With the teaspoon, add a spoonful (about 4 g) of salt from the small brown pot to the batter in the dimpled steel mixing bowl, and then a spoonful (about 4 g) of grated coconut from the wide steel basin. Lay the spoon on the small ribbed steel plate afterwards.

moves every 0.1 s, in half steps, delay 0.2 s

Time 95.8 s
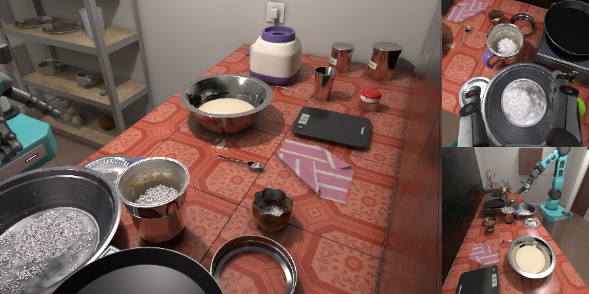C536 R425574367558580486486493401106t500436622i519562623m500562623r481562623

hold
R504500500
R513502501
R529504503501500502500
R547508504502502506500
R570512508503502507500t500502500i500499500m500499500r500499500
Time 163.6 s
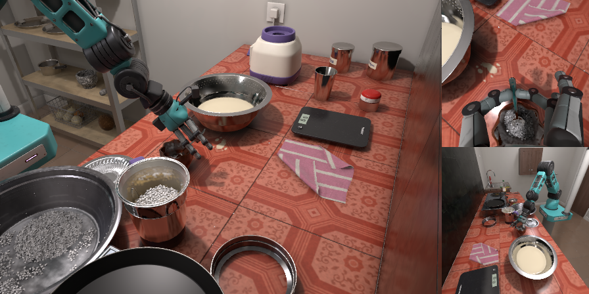C536 R490621426560580506517494402003t500489608i519566621m500506609r481565621

R504506500497500523500
R505504502496500521500
R507504501494500522500
R510502502494500522500
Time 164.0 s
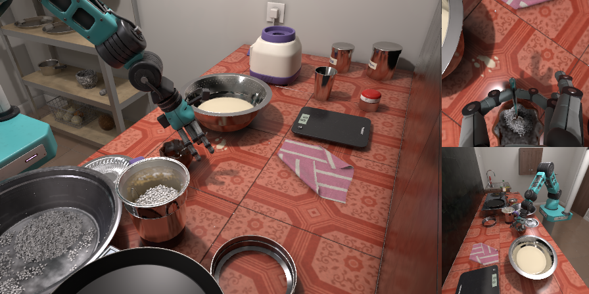C536 R491623426546589503518494402003t500489608i519566621m500506609r481565621

R510504502495500524500
R510504502495500524500
R512504502496500526500
R512504502496498526500
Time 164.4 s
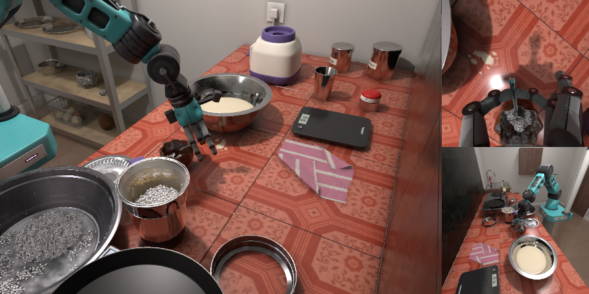C536 R492624426530595500519493402003t500489608i519566621m500506609r481565621

R510506504494496526500
R509506507494492526500
R509504511494488526500
R505502513495484524500
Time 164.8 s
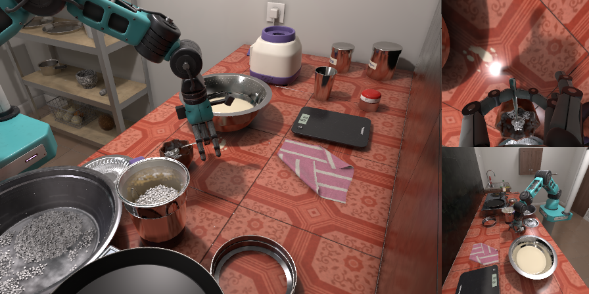C536 R494625427512599496522493403003t500489608i519566621m500506609r481565621

R503500518493480520500
R501498517492476518500
R498496520494474516500
R496494521495472513500
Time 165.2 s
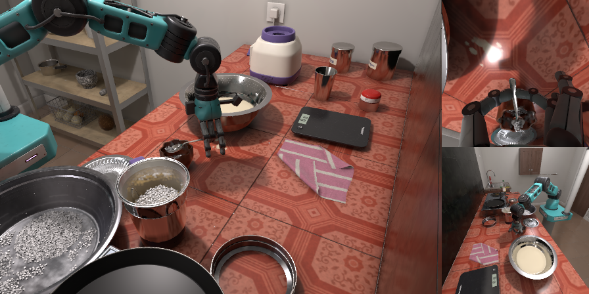C536 R495626430496600492536494407003t500489608i519566621m500506609r481565621

R492492523494472511500
R490490522493472509500
R492492516494478507500
R494494511496484506500
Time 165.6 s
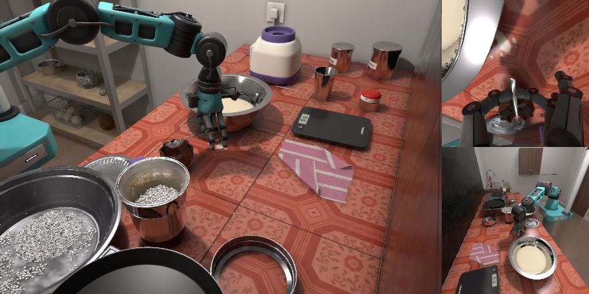C536 R493624435488598486555494416003t500489608i519566621m500506609r481565621

hold
hold
hold
hold
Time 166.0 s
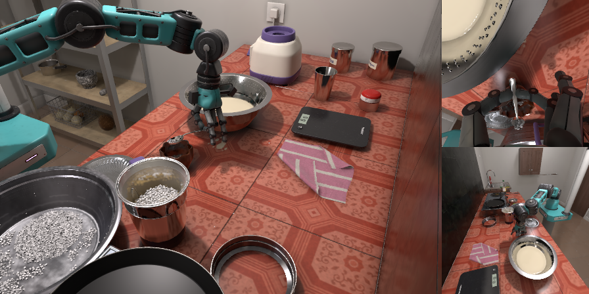C536 R492623437487598482563495422003t500489608i519566621m500506609r481565621

hold
R498498501500498500500
R496494500
R493486499500496500500
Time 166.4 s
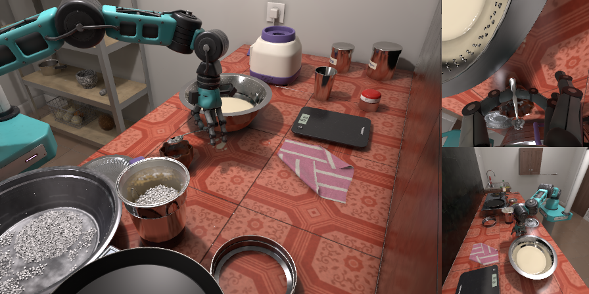C536 R492623437487598482563495422003t500489608i519566621m500506609r481565621

R490480498500494500500
R488474496499492498500
R484468498499488498500
R482466503500486500500
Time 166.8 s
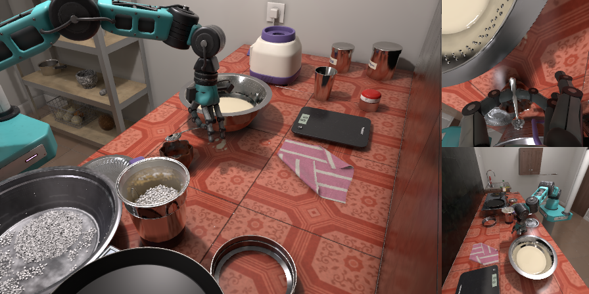C536 R491620436487598482565494425003t500489608i519566621m500506609r481565621

R482466510498482501500
R487472521498478501500
R489476531499476498500
R491482541499472498500
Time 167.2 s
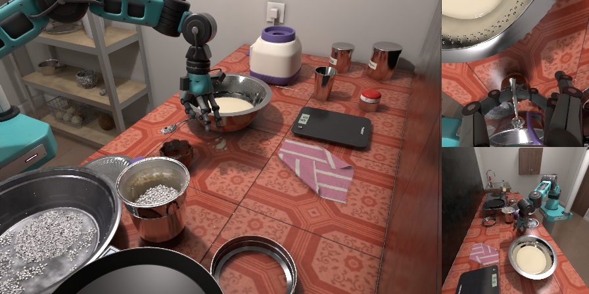C536 R487613438490597480574493433003t500489608i519566621m500506609r481565621

R490486550499468498500
R492490553497466499500
R494490552499466498500
R492492553499464498500
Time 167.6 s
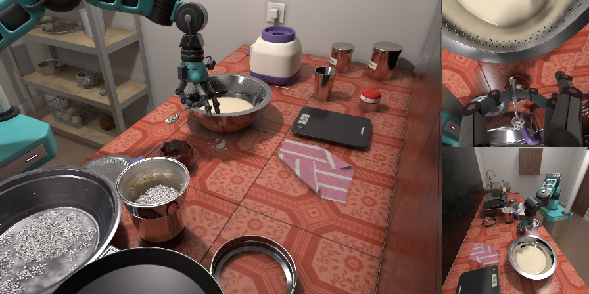C536 R485609447496597478587492451003t500489608i519566621m500506609r481565621

R491492551499464498500
R491492551499464498500
R495492550499466498500
R497494549501466497500
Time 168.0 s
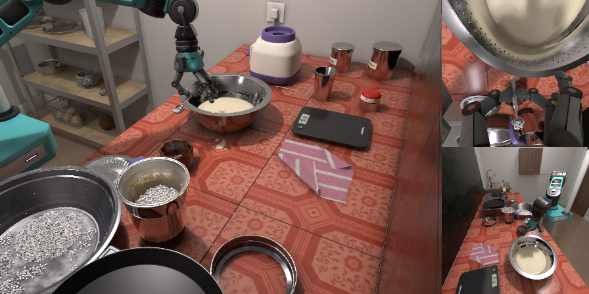C536 R484607458503597477597491475003t500489608i519566621m500506609r481565621

R500500548501466497500
R505502548499464498500
R507504549499464498500
R509504548501466497500
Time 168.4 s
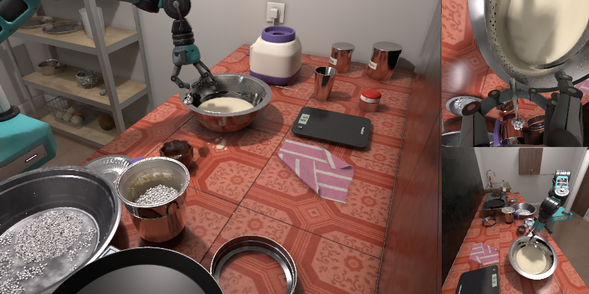C536 R483607468511597479599489501003t500489608i519566621m500506609r481565621

R510506546501466497500
R514508544501464497500
R514506544501464497500
R515506541501466497500
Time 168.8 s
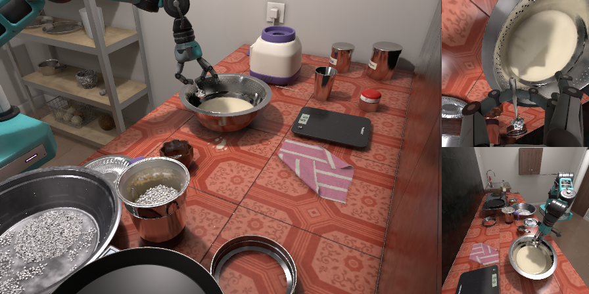C536 R486608479517597483595488527003t500489608i519566621m500506609r481565621

R514506540501466497500
R515508535501466497500
R516510534504466498500
R518514527506472500500
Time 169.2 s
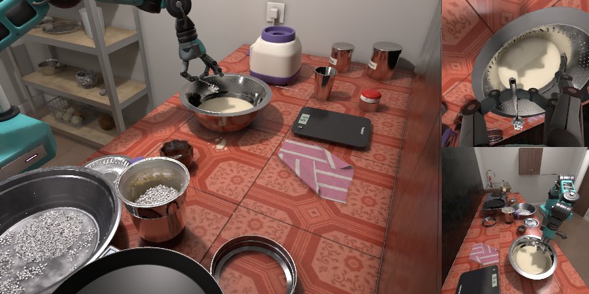C536 R489609488523597489585486551003t500489608i519566621m500506609r481565621

R517518521511480500500
R519524514515486500500
R518528508520490500500
R519532503523496503500
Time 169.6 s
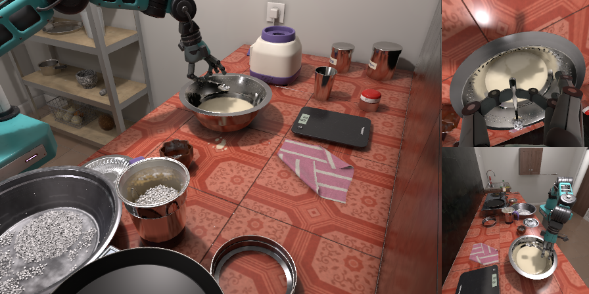C536 R493613493524597499574482565003t500489608i519566621m500506609r481565621

R517532499526500504500
R518532497528502504500
R518526497529504503500
R516520496529506501500
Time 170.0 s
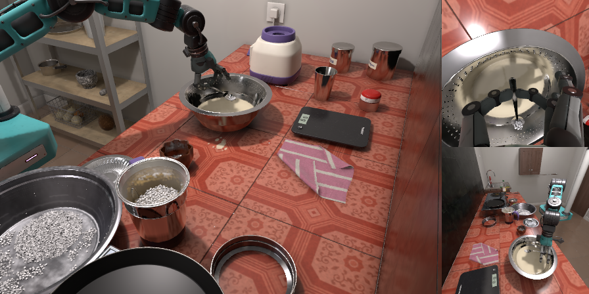C536 R496620494522596516573473563003t500489608i519566621m500506609r481565621

R513516495526504500500
R509510496522504500500
R509504496518504501500
R506496498515504500500
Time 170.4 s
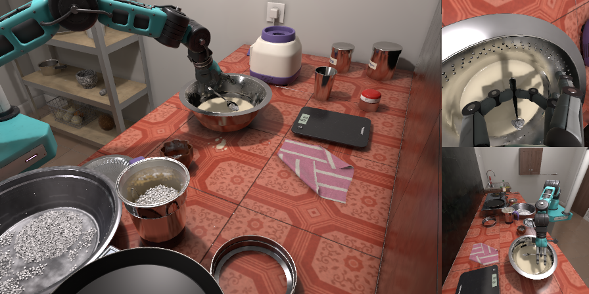C536 R500624494522591534575462554003t500489608i519566621m500506609r481565621

R504492498513504501500
R502490499513504501500
R503492497513502499500
R503492497513502499500
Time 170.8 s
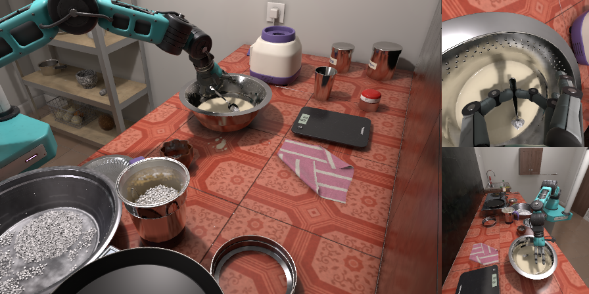C536 R501623494523587543577457547003t500489608i519566621m500506609r481565621

R503494497511504500500
R504494498511504500500
R502492499511504500500
R501492497512506502500
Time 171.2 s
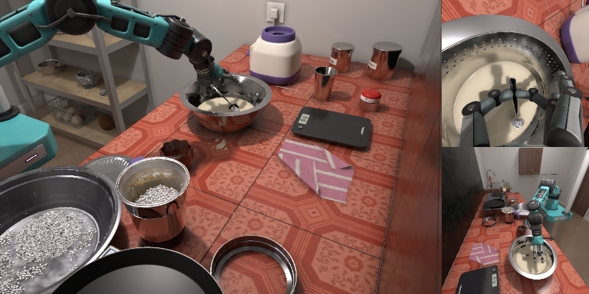C536 R501621493524583550578453541003t500489608i519566621m500506609r481565621

R501492497513506501500
R503494497513504499500
R504492498511504500500
R504494498511504500500
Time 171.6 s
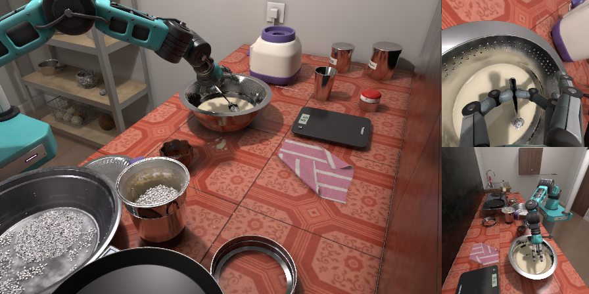C536 R502619493526578556580449533003t500489608i519566621m500506609r481565621

R503494497511504500500
R503494497511506500500
R501492497511506500500
R501492497511506500500
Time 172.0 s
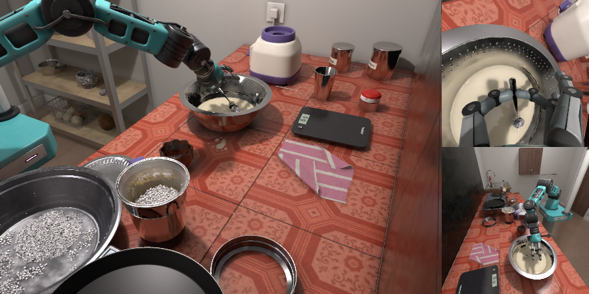C536 R503618492528574561581447527003t500489608i519566621m500506609r481565621

R503492497511506500500
R504494498511506500500
R503494497512506502500
R505494496513506499500
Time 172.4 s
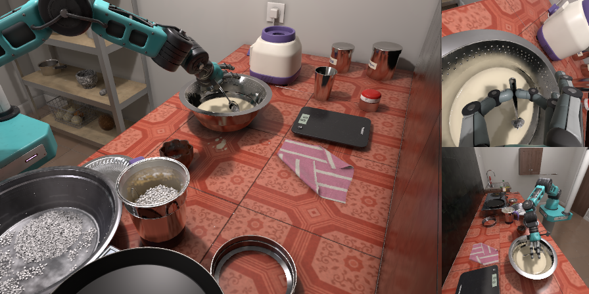C536 R503616492531569566582445518003t500489608i519566621m500506609r481565621

R505494496513506499500
R502494499512508497500
R501496497512510497500
R503494497513512495500
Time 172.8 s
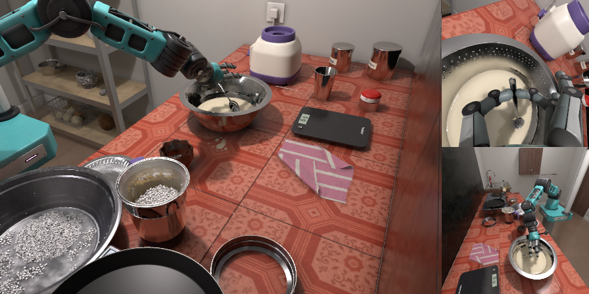C536 R504615491535562570582444509003t500489608i519566621m500506609r481565621

R503496497514516492500
R502496499516518487500
R502496499515520485500
R502496499515522485500
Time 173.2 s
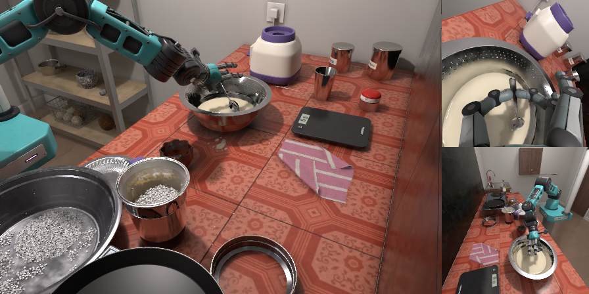C536 R505614491545553572579439495003t500489608i519566621m500506609r481565621

R503496501515522485500
R502496499515522485500
R499496498514520486500
R500498500510516487500
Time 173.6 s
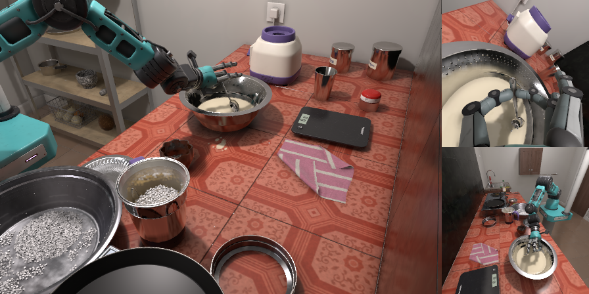C536 R505613491561539569570432476003t500489608i519566621m500506609r481565621

R501500502507512491500
R501500502504508494500
R500498500502506495500
hold
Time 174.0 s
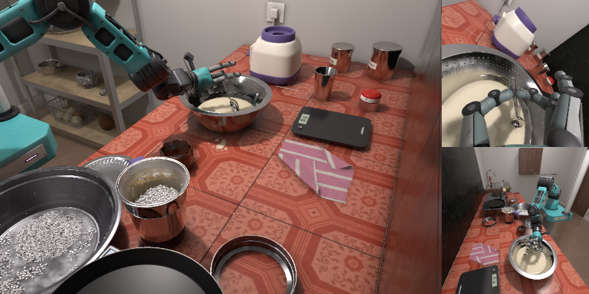C536 R506612491571529564561429464003t500489608i519566621m500506609r481565621

R500500500500500500500
hold
hold
hold
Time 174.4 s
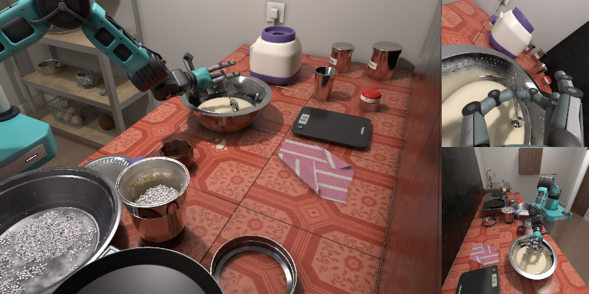C536 R506612491573527563559428463003t500489608i519566621m500506609r481565621

hold
R500494500501502502500
R500486500500504504500
R501472497499506509500
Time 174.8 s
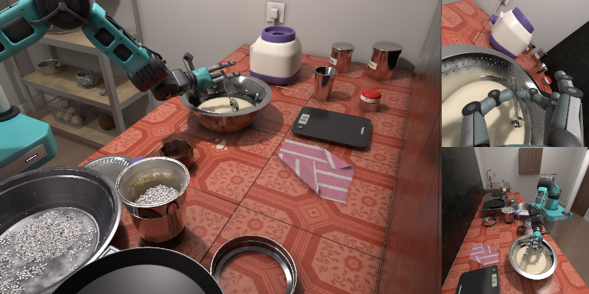C536 R506612491573528563559429463003t500489608i519566621m500506609r481565621

R502460495501508513500
R503444492501512519500
R502434490501516523500
R497430482499520524500
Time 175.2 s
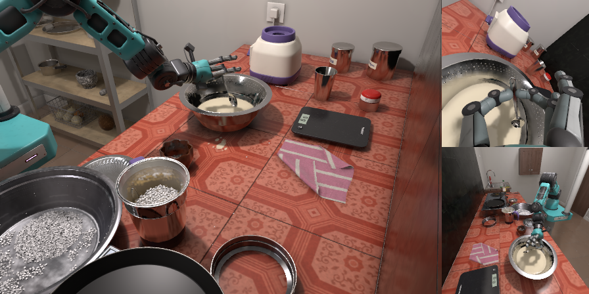C536 R506605490574533559563433459003t500489608i519566621m500506609r481565621

R488436472500524526500
R478446457501530528500
R467458442499536529500
R457468427497540529500
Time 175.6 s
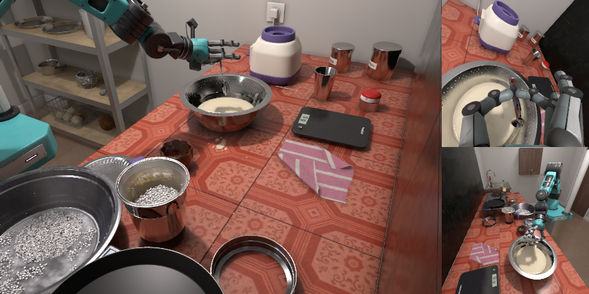C536 R505591485575546548566446448003t500489608i519566621m500506609r481565621

R449476415499544529500
R444482406501546528500
R442486401500544526500
R442490396501542523500
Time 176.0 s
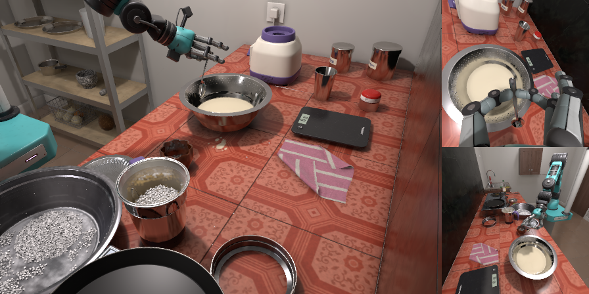C536 R495585468574562525558459429003t500489608i519566621m500506609r481565621

R441496395502542521500
R440500391503542518500
R439502389502540516500
R439504389504540514500
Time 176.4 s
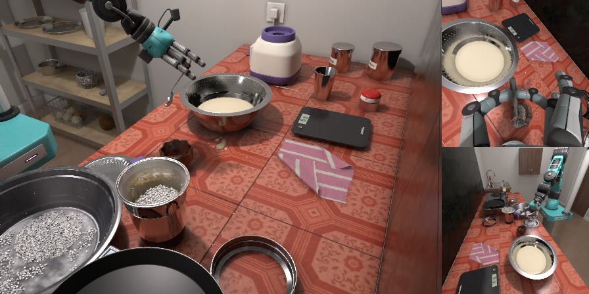C536 R482583445568574503538469413003t500489608i519566621m500506609r481565621

R437506390503540512500
R434506387505540511500
R434506387505538511500
R435510386504538509500
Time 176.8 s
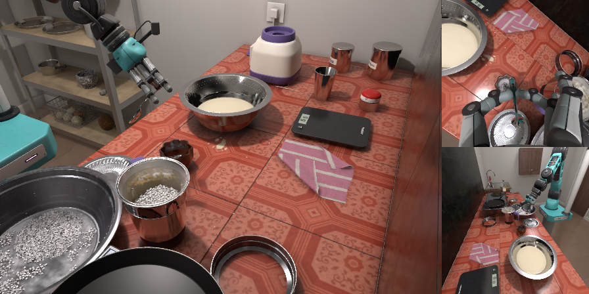C536 R468584421559580487514474404003t500489608i519566621m500506609r481565621

R441512388506536508500
R445516389505536507500
R450520391502534506500
R456526395502532504500
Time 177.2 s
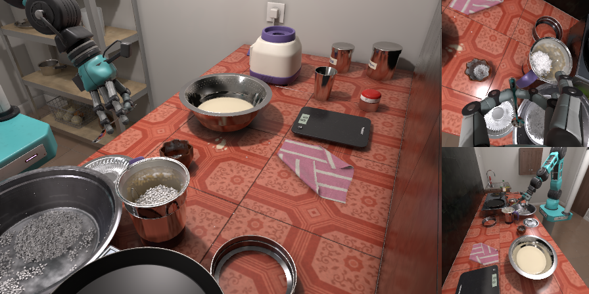C536 R455586396548584475488478403003t500489608i519566621m500506609r481565621

R459528396503532503500
R462530399502530504500
R465534404501528502500t500504498i500503499m500494497r500503499
R468538413501526502500i500505498r500505498
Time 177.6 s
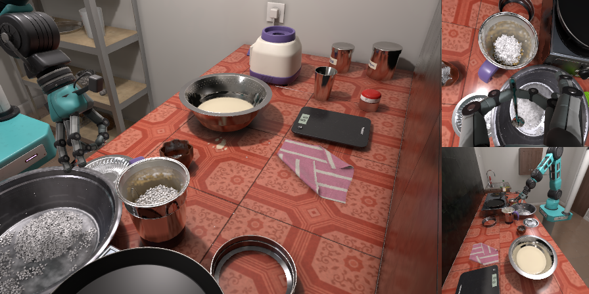C536 R445592373539586467466480408003t500489608i519566621m500506609r481565621

R473542425501522502500i500506497r500506497
R479546439501518502500
R485546452500514500500i500504498r500504498
R491542467500510500500
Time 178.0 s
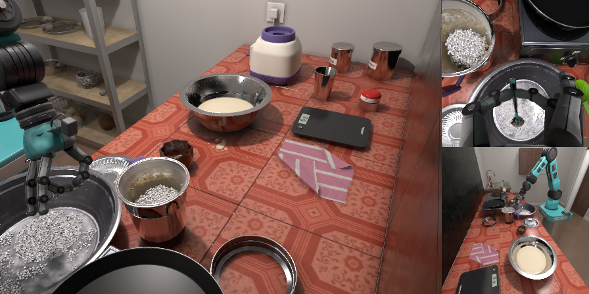C536 R438600355531587461450480415003t500489608i519570619m500507610r481570619

R495536478500506500500
R496524486
R499514492500502500500
hold
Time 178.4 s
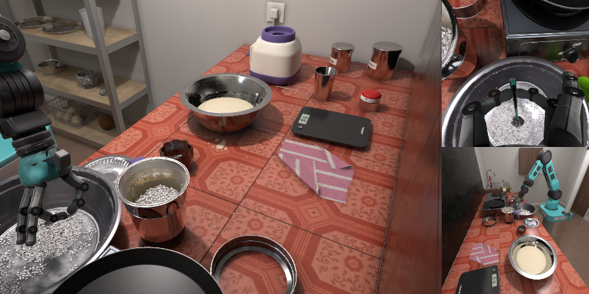C536 R436609348529587460445480419003t500489608i519574618m500507610r481573618

hold
hold
R500500500
hold
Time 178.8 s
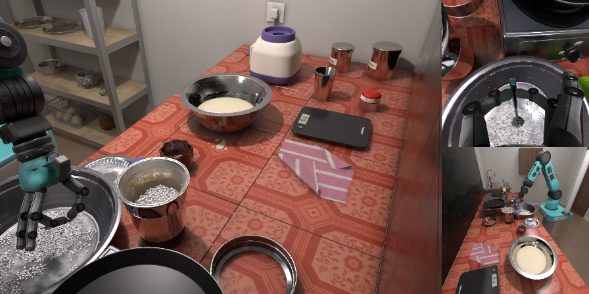C536 R436610347528587459444480419003t500489608i519574618m500507610r481574618

hold
R500508500
R501516502
R503532503501500502500
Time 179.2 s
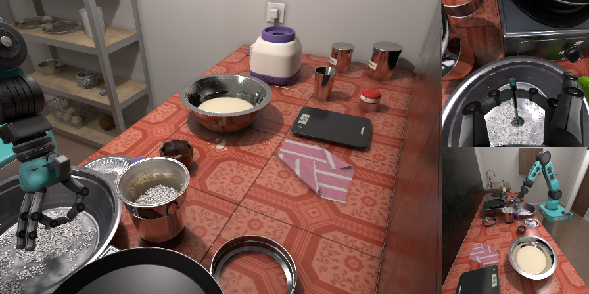C536 R436610347528587459444480419003t500489608i519574618m500507610r481574618

R503544503
R503552503502502504500
R502550504502502506500
R500544504504500505500
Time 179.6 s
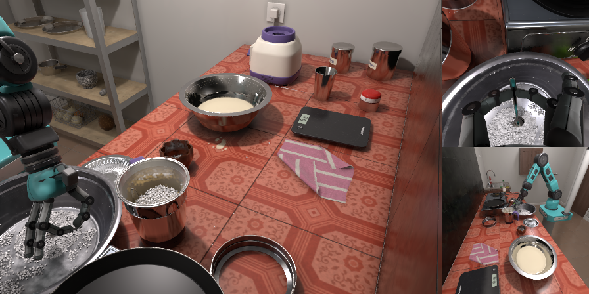C536 R436618348527587460445480419003t500489608i519574618m500507610r481574618

R494534507505500507500
R485524511508502510500
R480516510511502511500
R479514511513502510500
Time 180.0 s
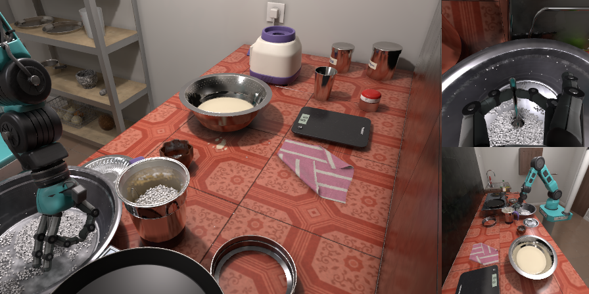C536 R436626349523590462445480419003t500489608i519574618m500507610r481574618

R477514512515502509500
R475512513513502510500
R476510514511500511500
R474510515509500511500
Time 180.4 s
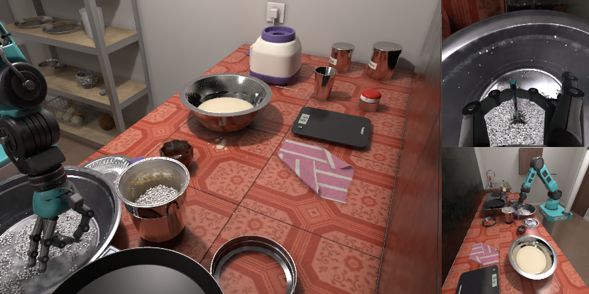C536 R431630352515594471445484418003t500489608i519574618m500507610r481574618

R474510515508502510500
R478508514508502510500
R479506513512500512500
R484500509515500515500
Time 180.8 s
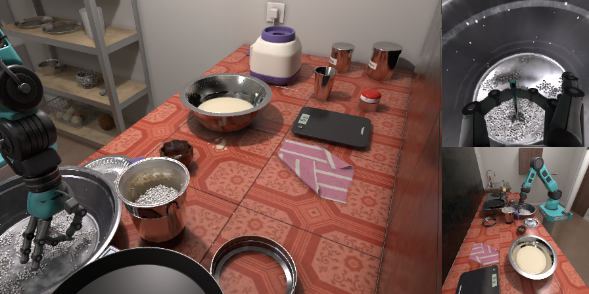C536 R425632355508597477445485418003t500489608i519574618m500507610r481574618

R489494505520502516500
R494488500523502519500i500501499m500493496r500501499
R497480499524500520500
R499468498521500519500
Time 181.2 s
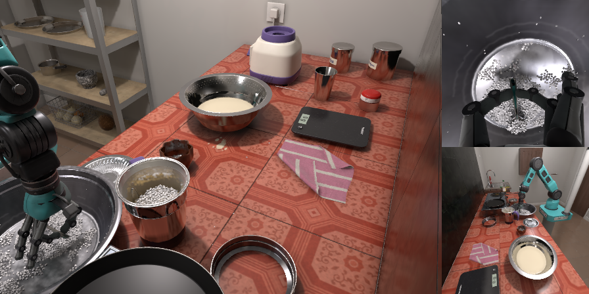C536 R422631357497599489446489417003t500489608i519574618m500507610r481574618

R501460497516500517500
R504452498512500512500
R506450498508500510500
R503458497505500507500
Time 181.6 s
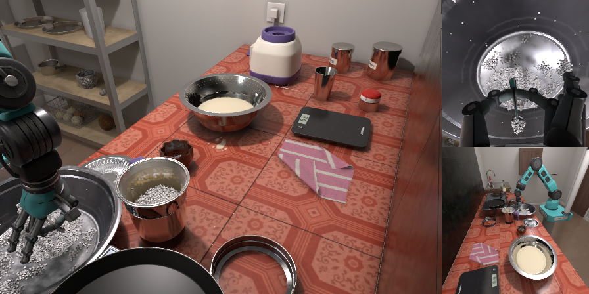C536 R422624357483599503447494415003t500489608i519575617m500506610r481574617

R503474497
R501488497501500502500
hold
hold
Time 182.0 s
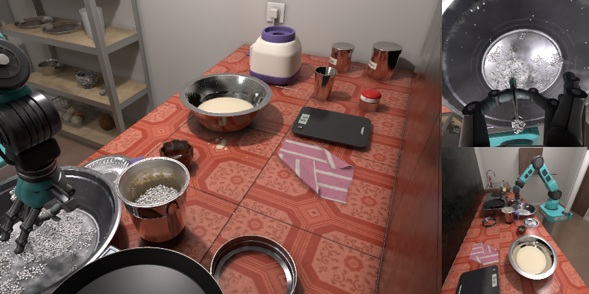C536 R422617357480598506447494415003t500489608i519575617m500506610r481574617

hold
hold
R501498502
R502494504500498500500
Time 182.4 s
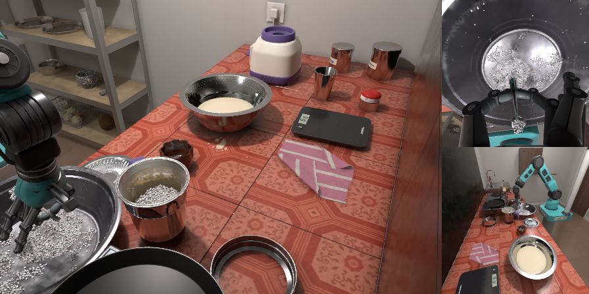C536 R422616357479598506447494415003t500489608i519575617m500506610r481574617

R503486507500496500500
R505480511500494500500
R507472517501492502500
R509468522501488502500
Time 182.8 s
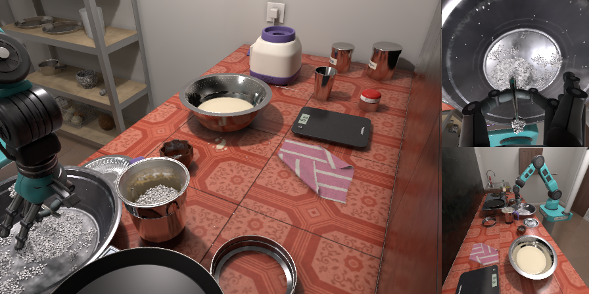C536 R423614358479598506449494414003t500489608i519575617m500506610r481574617

R514466529500484500500
R517468536500480500500
R519472546500476500500
R522478554500472500500
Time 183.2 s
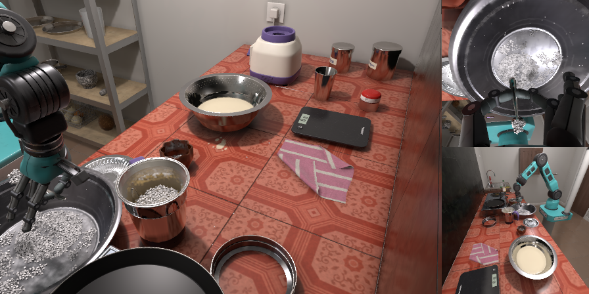C536 R425608363478598504458494410003t500489608i519575617m500506610r481574617

R524484564498466501500
R525488570498464501500
R524490572501464502500
R523490571501464502500
